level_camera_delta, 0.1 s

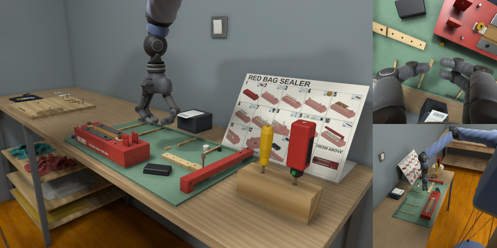R -97 292 922, 1 100 -3, -89 2 45, 19, tips 0 -22 158, 15 19 160, -15 20 160. Camera 406, 0 30 95, 100 0 0

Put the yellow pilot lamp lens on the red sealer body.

R504506501500508499501t500500500i500501500m500501500
